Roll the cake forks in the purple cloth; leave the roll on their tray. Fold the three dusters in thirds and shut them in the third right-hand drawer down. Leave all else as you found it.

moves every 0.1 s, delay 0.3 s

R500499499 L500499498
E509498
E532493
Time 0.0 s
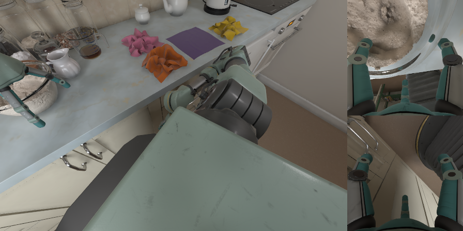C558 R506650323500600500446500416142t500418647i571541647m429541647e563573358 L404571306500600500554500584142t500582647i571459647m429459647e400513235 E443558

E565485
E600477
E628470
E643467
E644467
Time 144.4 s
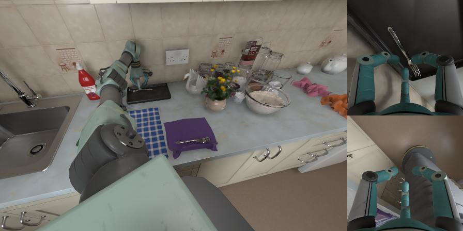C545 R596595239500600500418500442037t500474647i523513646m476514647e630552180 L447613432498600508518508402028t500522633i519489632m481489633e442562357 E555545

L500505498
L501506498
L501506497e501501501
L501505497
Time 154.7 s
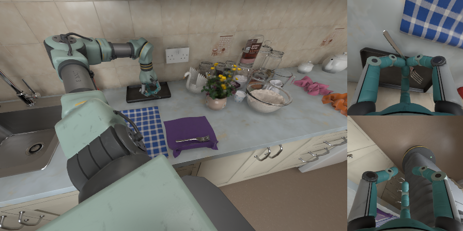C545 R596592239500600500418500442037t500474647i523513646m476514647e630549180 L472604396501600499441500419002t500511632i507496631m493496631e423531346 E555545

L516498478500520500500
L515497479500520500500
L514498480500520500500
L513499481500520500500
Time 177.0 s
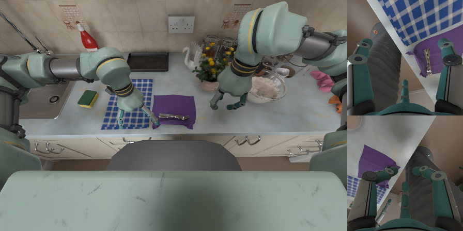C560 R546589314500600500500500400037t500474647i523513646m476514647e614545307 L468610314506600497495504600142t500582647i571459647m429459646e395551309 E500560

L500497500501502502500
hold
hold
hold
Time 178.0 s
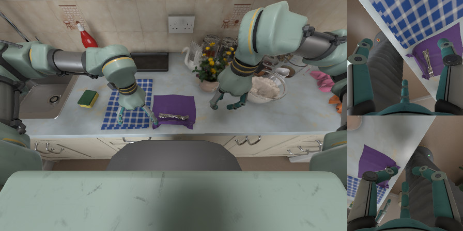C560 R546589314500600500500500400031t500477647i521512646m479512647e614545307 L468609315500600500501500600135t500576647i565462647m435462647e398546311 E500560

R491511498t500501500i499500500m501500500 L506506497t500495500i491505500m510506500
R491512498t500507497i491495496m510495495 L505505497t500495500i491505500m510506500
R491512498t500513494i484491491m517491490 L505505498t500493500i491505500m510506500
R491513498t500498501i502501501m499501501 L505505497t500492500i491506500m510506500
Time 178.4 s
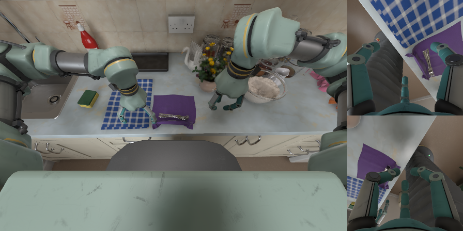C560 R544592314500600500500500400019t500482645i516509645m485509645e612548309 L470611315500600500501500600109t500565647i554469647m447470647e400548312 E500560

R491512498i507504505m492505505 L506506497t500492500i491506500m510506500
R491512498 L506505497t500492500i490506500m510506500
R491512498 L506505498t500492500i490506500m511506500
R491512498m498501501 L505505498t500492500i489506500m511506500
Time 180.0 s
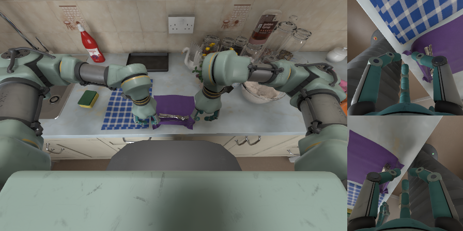C560 R532611313500600500500500400023t500481646i517510647m483510647e600565313 L477620313500600500500500600026t500526646i516491646m484491646e408555316 E500560

R492513498 L502507498
R493513498 L502507498
R495514498 L502507498t500503502
R496514498 L502507498
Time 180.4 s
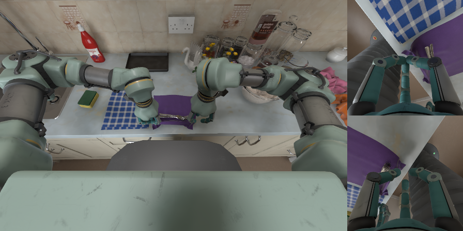C560 R529615312500600500500500400023t500481646i517510647m483510647e597570314 L478622312500600500500500600007t500514644i509496643m491495643e409558316 E500560

R496514498 L502507498
R496514498e495519495 L502507498
R496514498 L502507498
R496514498 L502507498
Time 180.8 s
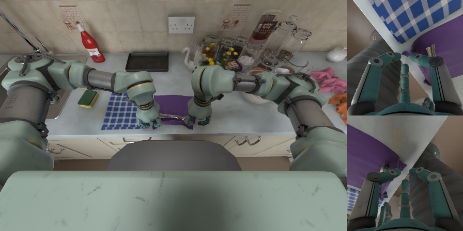C560 R527621312500600500500500400023t500481646i517510647m483510647e595574313 L479626312500600500500500600023t500520647i517491647m483490646e410559316 E500560

R496514498 L502507498
R496513498 L502507498
R497511498 L502506498
R498508499
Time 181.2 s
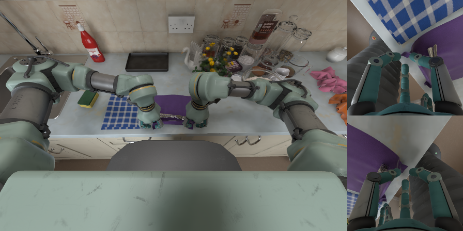C560 R525626312500600500500500400023t500481646i517510647m483510647e594580311 L480628312500600500500500600023t500520647i517491647m483490646e411561316 E500560

L501501498
R499501499
hold
L500499499
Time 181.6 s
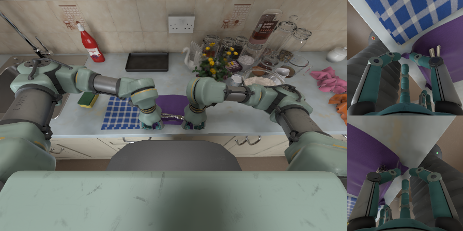C560 R524630312500600500500500400023t500481646i517510647m483510647e593583310 L480630312500600500500500600023t500520647i517491647m483490646e411563316 E500560

hold
R500499499 L500500499
R500502499 L500502499
R500504499 L500504499
R501506498 L500506499
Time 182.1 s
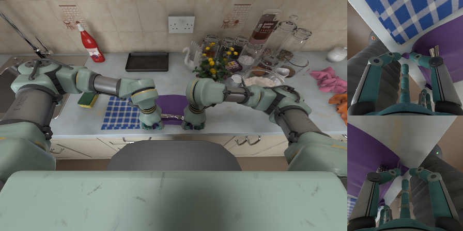C560 R524630312500600500500500400023t500481646i517510647m483510647e593583310 L480630312500600500500500600023t500520647i517491647m483490646e411563316 E500560

R501506498 L500506499
R501506498 L500507499
R500506499 L500506499
hold
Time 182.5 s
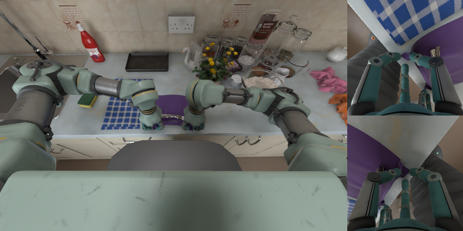C560 R524632312500600500500500400023t500481646i517510647m483510647e593585309 L480632312500600500500500600023t500520647i517491647m483490646e411564316 E500560

hold
hold
hold
R500499499 L500499499
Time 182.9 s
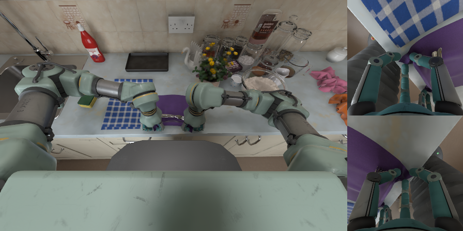C560 R524634312500600500500500400023t500481646i517510647m483510647e593587308 L480634312500600500500500600023t500520647i517491647m483490646e411565315 E500560

R500500499 L500500499
R500501499 L500501499
R500502499 L500502499
R500502499 L500502499
R500502499 L500502499
R500501498 L500502499
R500502498
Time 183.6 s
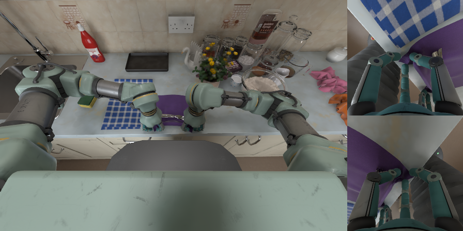C560 R524635312500600500500500400023t500481646i517510647m483510647e593587307 L480635312500600500500500600023t500520647i517491647m483490646e411566315 E500560

Rm499500500 L500502499
hold
Li500499500
R500501499i501501500
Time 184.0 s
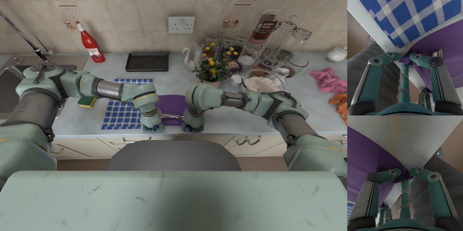C560 R524635312500600500500500400022t500481646i517509647m484509646e593588308 L480635312500600501500499600023t500519646i517491646m483490646e411566315 E500560

Rm499501501 Lm499500500
Rt500499501
Ri501501500m498501501
Lt500501501
Rt500504500i496498500m503498500 Lt500496500i496502500m503502500
Ri496498500 L500501498
Rt500505500i496498500 Lt500496500m504502500
Rt500504500i496498500m503498500 Lt500496500i496502500m504502500
Rt500504500i496498500 Lt500496500i496502500m504502500
R500502498t500504500i496498500m503498500 Lt500496500i496502500m504502500
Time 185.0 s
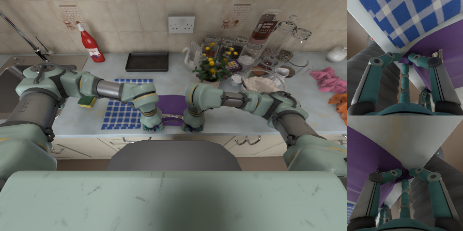C560 R524635312500600500500500400017t500485646i515509646m486508646e593588308 L480635312500600501500499600017t500515646i514492646m485492646e411566315 E500560

Rt500504500i496498500 Lt500496500i496502500m504502500
R500501498t500504500i496498500m503498500 Li496502500m504502500
Rt500499500i496497500 Lt500496500i496502500m504502500
Ri496497500m504497500 Li496503500m504502500
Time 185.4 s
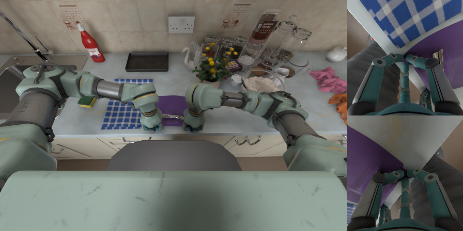C560 R524635312500600500500500400009t500489646i511506646m488507646e593588308 L480635312500600500500499600008t500511646i511494646m489494646e411566315 E500560

Ri495497500m499499500 Lt500496500i496503500m504502500
Ri495497500 Lt500496500i496503500m505503500
Ri495497500 Lt500495500i495503500
Ri495497500 L499502500t500499499i494504499m502501499
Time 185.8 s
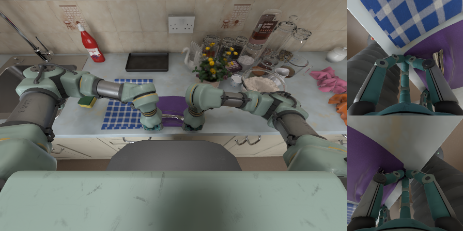C560 R524635312500600500500500400004t500488647i507504647m491506646e593588308 L480635312500600500500500600001t500507647i508496647m492495647e411566316 E500560

Rt500506497i492496495m508496496 L499502500t500497498i494503498m503502498
R500501500t500515493i483490487m518490489 L500502500t500490495i488507493m513507493
Rt500522487i475486477m526485481 L500501500t500482490i479512484m523512484
Lt500477485i472517475m530516476
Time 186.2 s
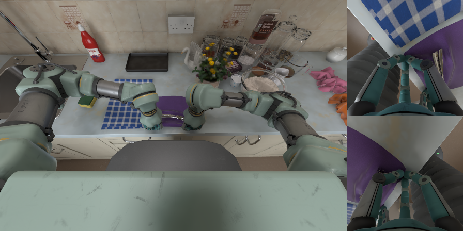C560 R524635312500600500500500400003t500488647i503502647m489506646e593587308 L480635312500600500500500600000t500507647i506496648m492496648e411566316 E500560

R500501499m523487483
Lt500478486i473517476
hold
L501501499
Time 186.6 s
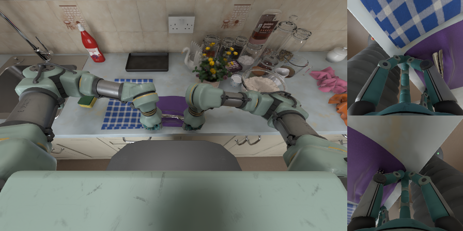C560 R524635312500600500500500400000t500490646i502502646m492504645e593587308 L480635312500600500500500600000t500504646i505496648m494496648e411566315 E500560

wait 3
R500502498 L500502499
L500501499
hold
R500501499
hold
hold
R500497500 L500498500
R501494501 L500494501
R501490503 L501490503
R500488503 L501488503
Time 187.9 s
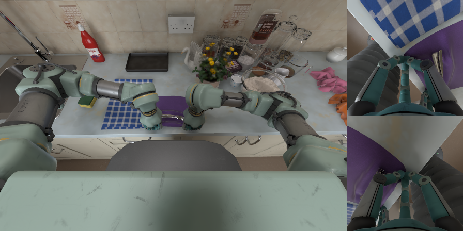C560 R524635312500600500500500400000t500490646i502502646m492504645e593587308 L480635312500600500500500600000t500504646i505495648m494496648e411566315 E500560

R500487503 L501488502
R500488502 L500489502
R500491501 L500492501
L500495501
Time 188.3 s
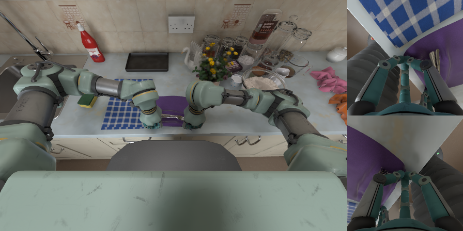C560 R524632313500600500500500400000t500490646i502502646m492504645e593584309 L480632313500600500500500600000t500504646i504495648m494496648e411564316 E500560

hold
hold
hold
L500499498
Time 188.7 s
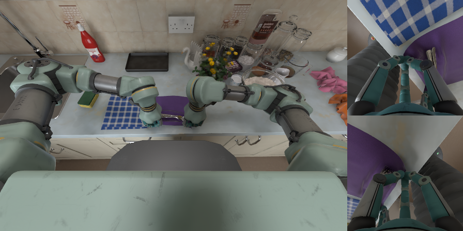C560 R524630314500600500500500400000t500490646i502503646m492504645e593582310 L480630314500600500500500600000t500504646i504495648m494496648e411562316 E500560

hold
hold
hold
hold
hold
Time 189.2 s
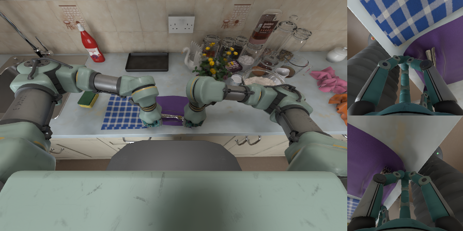C560 R524630314500600500500500400000t500490646i502503646m492504645e593582310 L480630314500600500500500600000t500504646i504495648m494496648e411562316 E500560

hold
R501497500 L500497500
R501494502 L499495502
R502491504 L498491504
R502489505 L497489505
R503488505 L497487506
R503488505 L497487506
R503488506 L498488507
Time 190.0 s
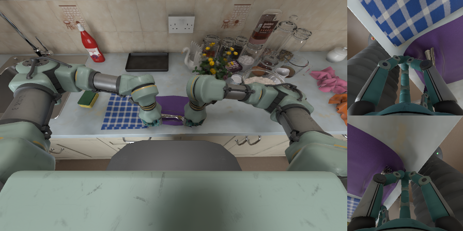C560 R525628315500600500500500400000t500490646i502502646m492504645e594580311 L480628315500600500500500600000t500504646i504495648m494496648e410561316 E500560

R502489507 L498490508
R502491509 L498492510
R502493510 L498493511
R502495511 L499494511
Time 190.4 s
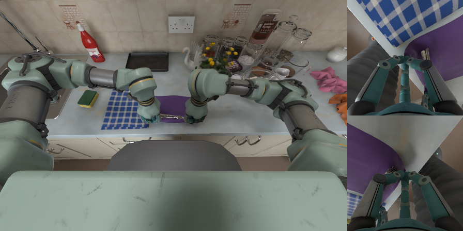C560 R526624317500600500500500400000t500490646i502502646m492504645e595577312 L479624318500600500500500600000t500504646i504495648m494496648e409558316 E500560

R502495511e499502499 L499494511
R502496509 L500495510
R501496507 L500495507
L500497504
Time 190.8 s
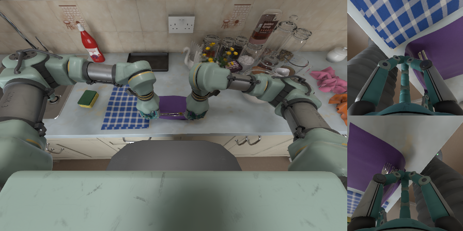C560 R526623321500600500500500400000t500490646i502503646m492504645e595575313 L478622321500600500500500600000t500504646i504495648m494496648e409556316 E500560

hold
hold
hold
hold
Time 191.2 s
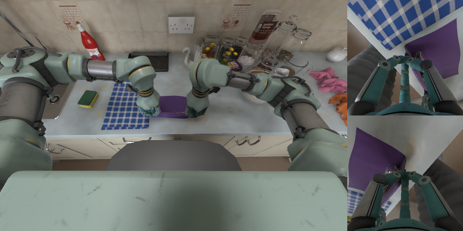C560 R527622324500600500500500400000t500490646i502503646m492504645e595576312 L478622324500600500500500600000t500504646i504495648m494496648e409555316 E500560

hold
L499499498
hold
hold
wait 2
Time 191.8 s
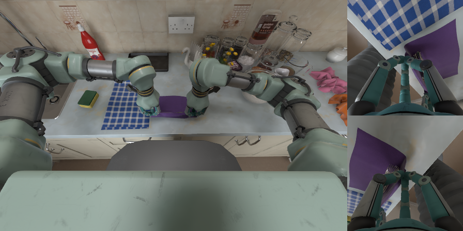C560 R527622324500600500500500400000t500490646i502503646m492504645e595576312 L478622324500600500500500600000t500504646i504495648m494496648e409555316 E500560

R500499500 L500499500
R500500502 L500500502
R500500504 L500501504
R500501505 L501501505
R501501505 L501501505
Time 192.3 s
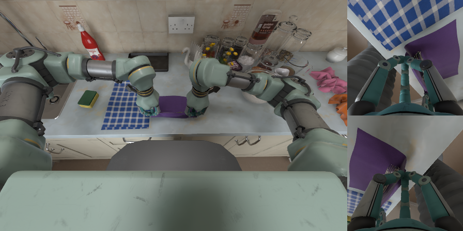C560 R527622324500600500500500400000t500490646i502503646m492504645e594576312 L478622324500600500500500600000t500504646i504495648m494496648e409555316 E500560

R501501505 L501501505
R501501505 L500501505
R500501505 L500501506
R500501505 L500501506
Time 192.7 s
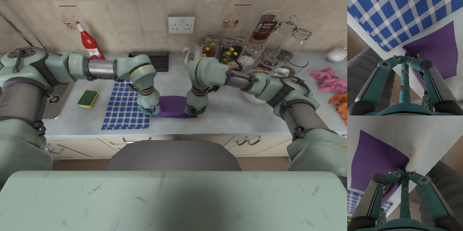C560 R527623326500600500500500400000t500490646i502503646m492504645e594577312 L478623327500600500500500600000t500504646i504495648m494496648e409555316 E500560

R500501505 L500501506
R500502505 L500502505
R500502504 L500502505
R500503504 L501503504
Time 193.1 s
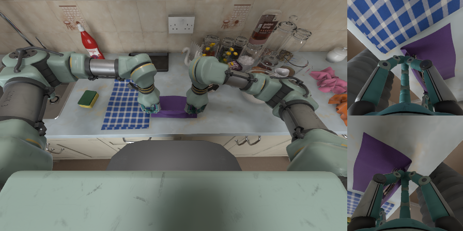C560 R527624329500600500500500400000t500490646i502503646m492504645e594577312 L478624329500600500500500600000t500504646i504495648m494496648e410556316 E500560

R500503503 L500503504
R500503503 L500504504
R500503503 L500504504
R500503504 L500504504
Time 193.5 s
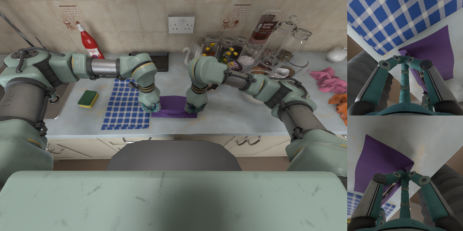C560 R527625330500600500500500400000t500490646i502503646m492504645e593579312 L478625331500600500500500600000t500504646i504495648m494496648e410556317 E500560

R500504504 L500504504
R500504503 L500504504
R500504503 L500504504
R500504503 L501504503
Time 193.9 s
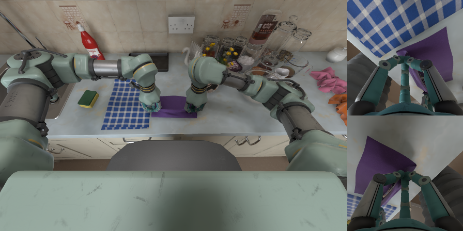C560 R527627332500600500500500400000t500490646i502503646m492504645e593580311 L478627333500600500500500600000t500504646i504495648m494496648e411557317 E500560

R500504503 L500504503
R500504503 L500504503
R501504502 L500504502
R500505501 L500505501
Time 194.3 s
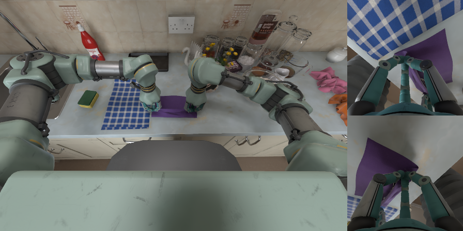C560 R527629333500600500500500400000t500490646i502503646m492504645e592582311 L478629334500600500500500600000t500504646i504495648m494496648e411558317 E500560

R500505500 L500506501
R500505500 L500506501
R500505501 L500506501
R500505501 L500505500
